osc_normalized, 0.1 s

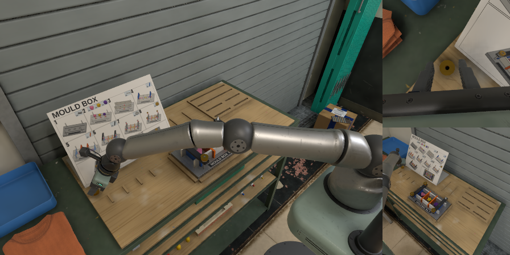R 645 607 54, 38 41 -83, 73 -68 0, 41. Camera -15 710 807, 59 -49 -64, -65 -76 0

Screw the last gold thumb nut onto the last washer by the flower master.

[0.000, -0.001, -0.043, 0.009, -0.009, 0.016, 0.25]
